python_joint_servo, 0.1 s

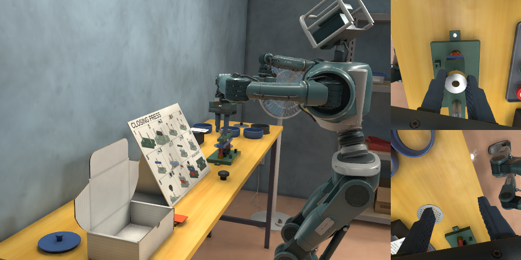R joints 114 79 -103 115 -75 93 -44, 377 -341 218, 2 14 -99, -99 17 1, 60. L joints 91 23 -91 92 -89 90 144, 468 60 143, 0 1 -100, 96 -26 0, 27. Torso joints 374. Base. Camera 3 1763 544, 32 -92 -22, -94 -33 3
right.servo_j([1.996, 1.382, -1.791, 2.012, -1.311, 1.618, -0.761])
right.gripper.move(0.060)
left.servo_j([1.593, 0.399, -1.595, 1.612, -1.558, 1.565, 2.515])
left.gripper.move(0.027)
torso.move(0.374)
base.move(0.000, 0.000, 0.000)

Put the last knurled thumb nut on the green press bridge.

right.servo_j([1.996, 1.381, -1.791, 2.012, -1.311, 1.618, -0.760])
left.servo_j([1.569, 0.400, -1.610, 1.610, -1.583, 1.541, 2.512])
left.gripper.move(0.000)
